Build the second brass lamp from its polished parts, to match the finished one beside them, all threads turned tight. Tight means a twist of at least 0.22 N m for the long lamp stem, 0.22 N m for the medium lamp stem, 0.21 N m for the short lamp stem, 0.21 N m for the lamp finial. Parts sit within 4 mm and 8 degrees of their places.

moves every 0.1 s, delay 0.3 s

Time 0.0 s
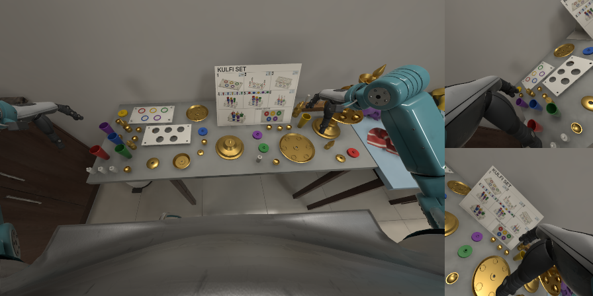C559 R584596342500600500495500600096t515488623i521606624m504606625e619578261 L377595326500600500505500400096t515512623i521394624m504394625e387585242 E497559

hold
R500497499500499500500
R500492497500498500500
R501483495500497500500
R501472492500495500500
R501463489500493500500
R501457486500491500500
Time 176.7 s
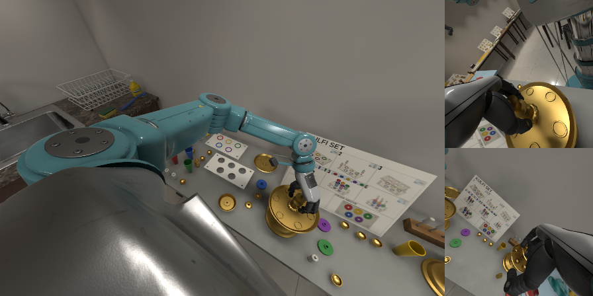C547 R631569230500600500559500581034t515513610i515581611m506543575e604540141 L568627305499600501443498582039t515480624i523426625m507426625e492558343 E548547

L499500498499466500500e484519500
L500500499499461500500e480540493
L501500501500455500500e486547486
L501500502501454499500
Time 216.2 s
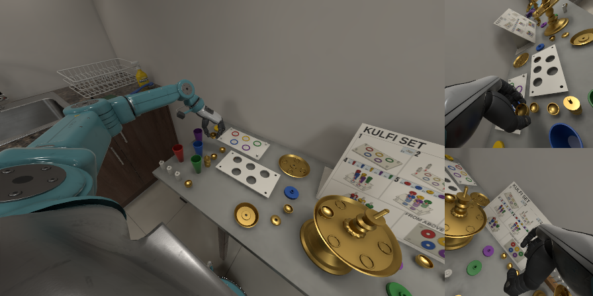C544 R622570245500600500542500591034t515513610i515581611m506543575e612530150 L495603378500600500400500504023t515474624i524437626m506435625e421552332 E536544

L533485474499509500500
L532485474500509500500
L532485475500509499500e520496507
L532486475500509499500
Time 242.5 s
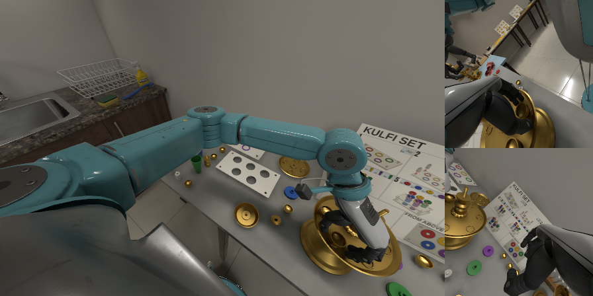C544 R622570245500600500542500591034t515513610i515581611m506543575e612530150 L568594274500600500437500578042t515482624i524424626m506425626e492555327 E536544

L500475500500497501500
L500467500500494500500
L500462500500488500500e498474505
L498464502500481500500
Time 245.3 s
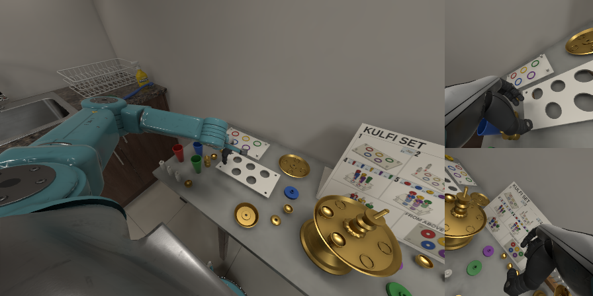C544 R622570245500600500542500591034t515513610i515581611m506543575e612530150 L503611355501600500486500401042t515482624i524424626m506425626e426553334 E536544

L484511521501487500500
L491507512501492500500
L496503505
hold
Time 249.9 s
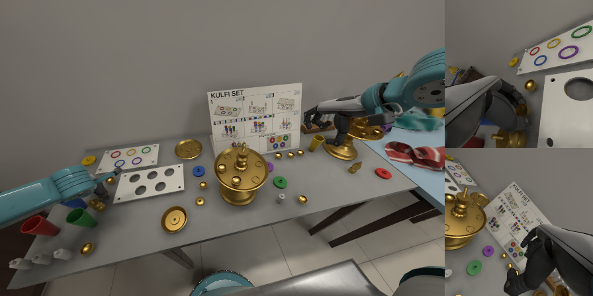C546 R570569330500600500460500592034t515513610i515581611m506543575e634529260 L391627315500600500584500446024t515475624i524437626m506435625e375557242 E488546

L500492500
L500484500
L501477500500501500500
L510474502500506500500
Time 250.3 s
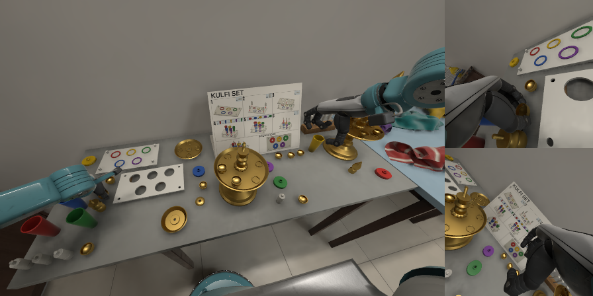C546 R570569330500600500460500592034t515513610i515581611m506543575e634529260 L391626315500600500584500446023t515474624i525437626m506436625e375557242 E488546

L521475504499512500500
L535479507499519500500
L546483509500525500500e503494512
L551484509500528500500
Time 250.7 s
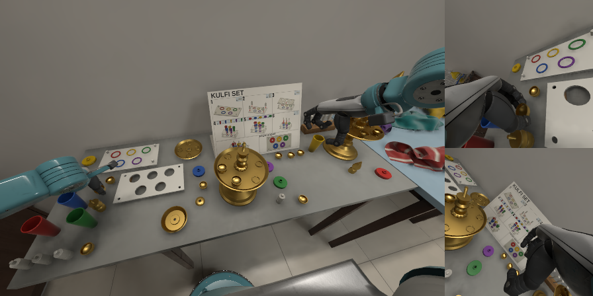C546 R570569330500600500460500592034t515513610i515581611m506543575e634529260 L398614316500600500577500436023t515474624i525437626m506435625e374553241 E488546

L552484509500528499500
L553484510500528499500
L552484510500528500500
L552484510500529500500e512495523
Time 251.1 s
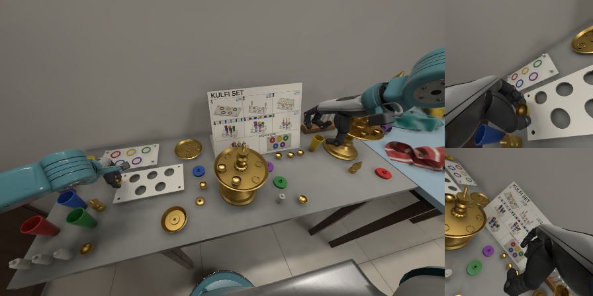C546 R570569330500600500460500592034t515513610i515581611m506543575e634529260 L417608319500600500549500413023t515474624i525437626m506435625e376552247 E488546

L552485509500528499500e513492524
L552485509500527499500e515492525
L552485509500527499500
L552484510500527500500
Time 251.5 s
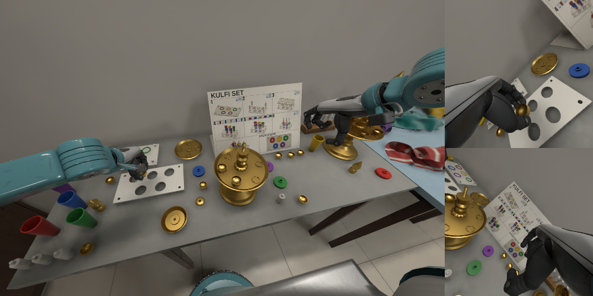C546 R570569330500600500460500592034t515513610i515581611m506543575e634529260 L439602323499600500509500400023t515474624i525437626m506436625e381550257 E488546

L552485510500527500500
L552485510500527499500
L552485509500526499500e528491526
L552485509500526499500e531490526
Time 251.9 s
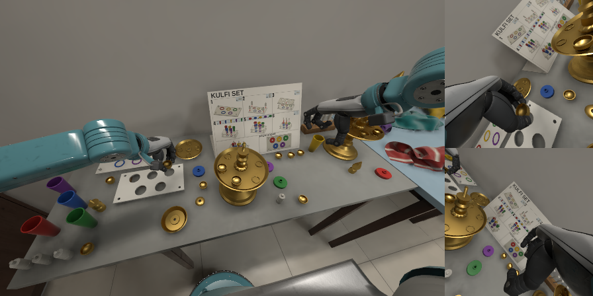C546 R570569330500600500460500592034t515513610i515581611m506543575e634530260 L465594328499600500464499407023t515474624i525437626m506436625e390548269 E488546

L552486510500526500500e535492525
L552487510501526500500e538494524
L552488509501525499500
L546494508500523499500
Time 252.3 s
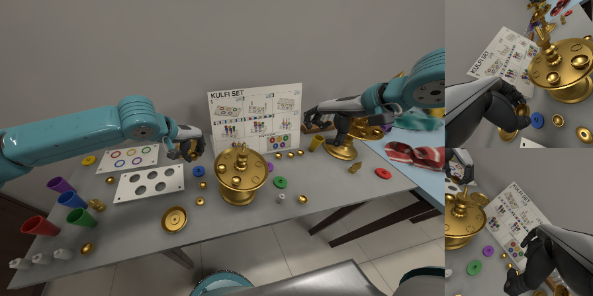C546 R570569330500600500460500592034t515513610i515581611m506543575e634530260 L484589332499600499435499424023t515474624i525437626m506436625e404544281 E488546

L537500507500519500500
L523506504501512500500
L510510502
L502508500500501499500
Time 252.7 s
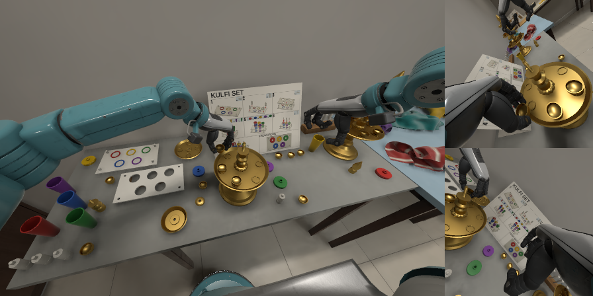C546 R570569330500600500460500592034t515513610i515581611m506543575e634529260 L506586335499600500412499452023t515474624i525437626m506435625e421543289 E488546

hold
hold
hold
hold
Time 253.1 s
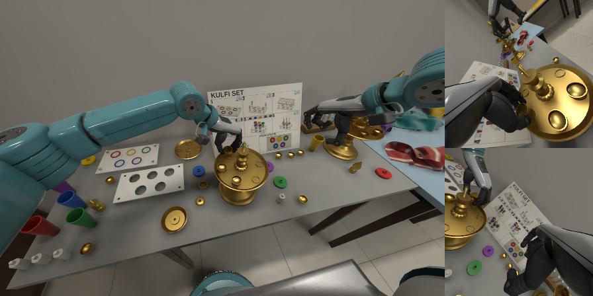C546 R570569330500600500460500592034t515513610i515581611m506543575e634529260 L507589336500600500411500454023t515474624i525437626m506436625e423546289 E488546

L500503501
L500506501
L501508501
L500509500
L500508500
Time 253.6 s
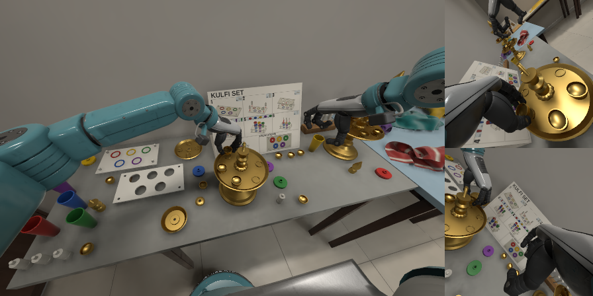C546 R570569330500600500460500592034t515513610i515581611m506543575e634529260 L507590336500600500411500454023t515474624i525437626m506436625e424546289 E488546

L500506500
hold
hold
hold
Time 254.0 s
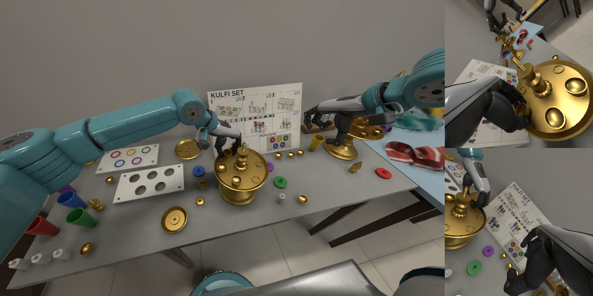C546 R570569330500600500460500592034t515513610i515581611m506543575e634529260 L507593336500600500411500454023t515474624i525437626m506436625e424548289 E488546

E508500
E532499
E565498
E595497
E613496
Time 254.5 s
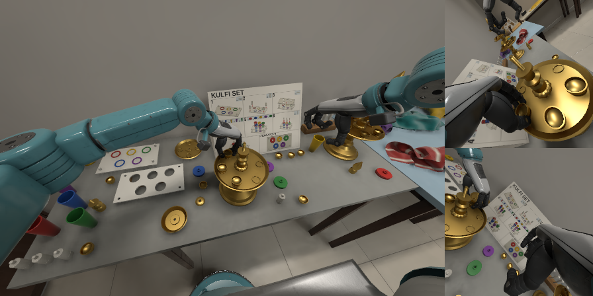C546 R572569329500600500462500592034t515513610i515581611m506543575e635529257 L509593336500600500410500456023t515474624i525437626m506436625e425548290 E489546

E615496
E598496
E566497
hold
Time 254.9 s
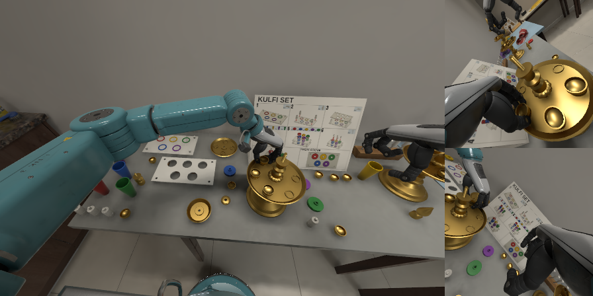C545 R609569286500600500508500600034t515513610i515581611m506543575e633530194 L556594321500600500400500501023t515474624i525437626m506436625e460549319 E516545

hold
hold
hold
hold
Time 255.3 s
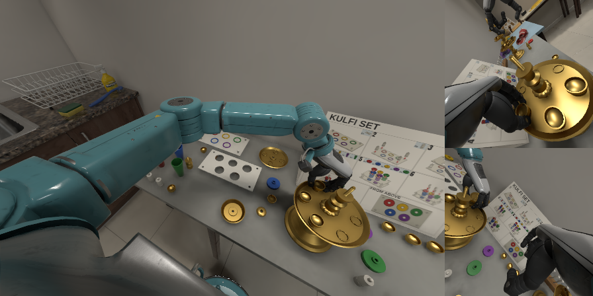C545 R619569261500600500529500596034t515513610i515581611m506543575e622530166 L575594307500600500403500523023t515474624i525437626m506436625e481549325 E529545

hold
Lt500490498i499506499m500504499
Lt500495499i499503499m500502499
Lt500501500i500499500m500499500
hold
Lt500502500i500498500m500498500
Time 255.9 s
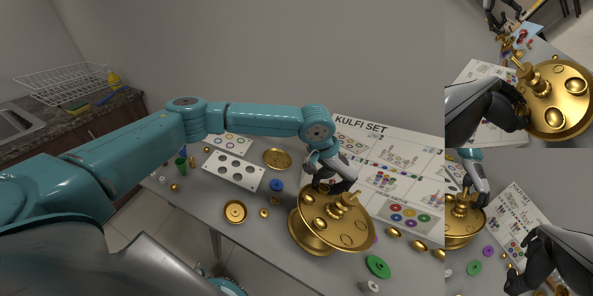C545 R619569260500600500530500595034t515513610i515581611m506543575e621530165 L576594306500600500403500524023t515474624i525437626m506435625e482549326 E529545

Lt500502500i500498500m500498500
Lt500504500i500496500m500496500
Lt500507500i500489500m500492500
Lt500504500i499491500
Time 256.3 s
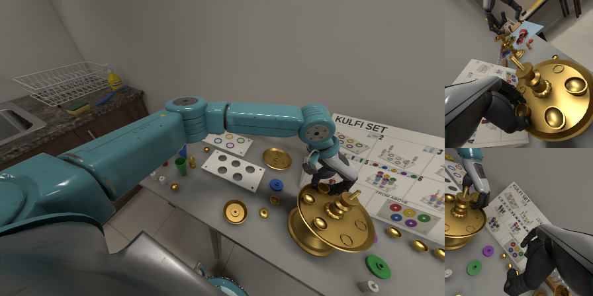C545 R619569260500600500530500595034t515513610i515581611m506543575e621530165 L576594306500600500403500524028t515477624i525435626m506433625e482549326 E529545

hold
hold
hold
hold
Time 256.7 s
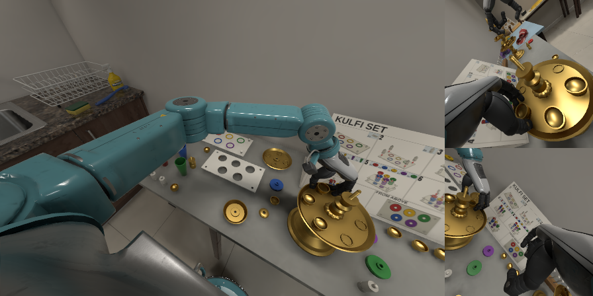C545 R619569260500600500530500595034t515513610i515581611m506543575e621530165 L576594306500600500403500524042t515482624i524425626m506425625e482549326 E529545

L500496500
L500490500
L498482502501499500500
L495477504501497500500e495483504
L486481511500491500500
L476490518499484500500
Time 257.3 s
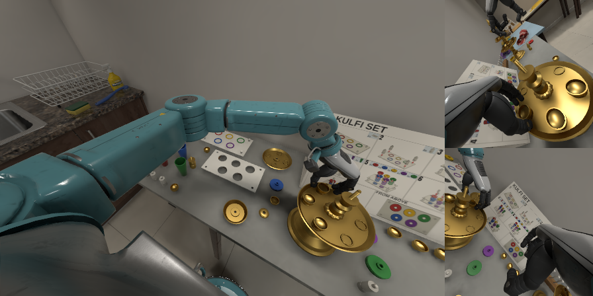C545 R619569260500600500530500595034t515513610i515581611m506543575e621530165 L575590306500600500403500523042t515482624i524425626m506425625e482547326 E529545

L468497526500478500500
L462500530500474500500
L460503531500472500500
L459507532500472501500
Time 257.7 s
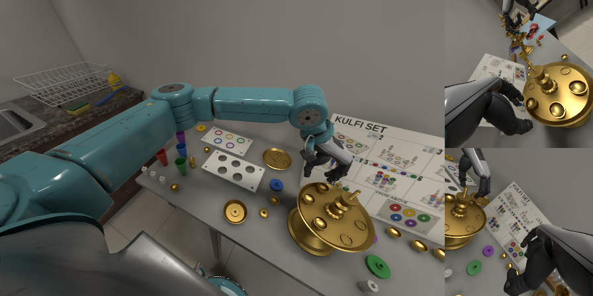C545 R619570260500600500530500595034t515513610i515581611m506543575e621530165 L564585315500600501400500497042t515482624i524425626m506425625e471542330 E529545

L460510532500472501500e464500504
L460512531500472500500e466501502
L461513531500472500500
L461515531499472501500
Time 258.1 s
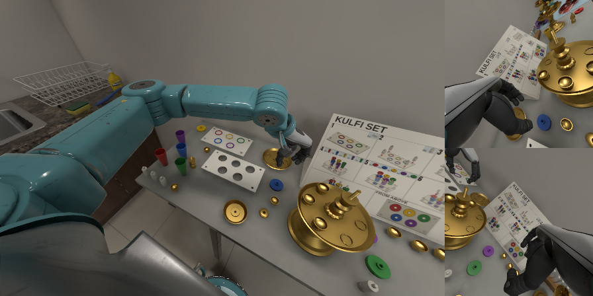C545 R619570260500600500530500595034t515513610i515581611m506543575e621530165 L548587327500600501408500461042t515482624i524425626m506425625e454542333 E529545

L461515531500472501500
L461516530500472501500
L461517530500473500500e478506496
L462517531500473500500e480504496
